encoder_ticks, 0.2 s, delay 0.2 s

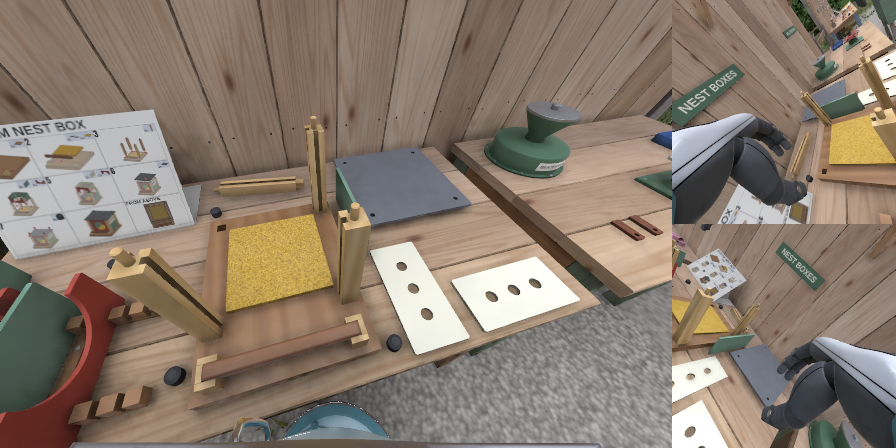R joints 122 100 -68 114 119 -82 -10, 357 -399 371, 20 14 -97, 80 55 25, 51, tips 15 14 124, 24 79 126, 6 80 125. L joints 98 102 -48 114 122 -78 -13, 357 402 372, 20 -14 -97, -80 55 -25, 50, tips 15 -14 124, 24 -79 125, 7 -80 125. Torso joints 291. Base. Head 0 48. Camera 155 2 494, 67 0 -74, 0 -100 0
3434,3180,1270,3343,3399,1115,1929,51,15,14,124,24,79,126,6,80,125,3161,3206,1501,3343,3439,1164,1901,50,15,-14,124,24,-79,125,7,-80,125,291,0,0,2048,2048,2594

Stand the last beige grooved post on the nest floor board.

3434,3177,1270,3344,3398,1115,1933,51,15,13,124,24,80,126,6,79,126,3161,3208,1498,3341,3440,1166,1897,50,15,-14,124,24,-79,125,7,-80,125,291,7,13,2028,2048,2594
